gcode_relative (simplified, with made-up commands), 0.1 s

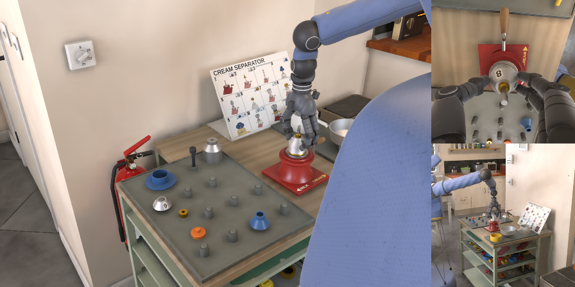R 705 -184 155, 0 0 -100, -98 -20 0, 53, tips 0 -38 176, 15 38 178, -15 37 178. Base. Camera -289 521 849, 80 -33 -51, -39 -92 -3

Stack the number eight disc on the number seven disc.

G91 G1 X0.0 Y0.0 Z0.0 A0.0 B0.0 C0.0 S55.6
M100 (thumb) 0.0 -1.6 0.0
M100 (index) 0.0 1.7 0.1
M100 (middle) 0.0 1.7 0.1
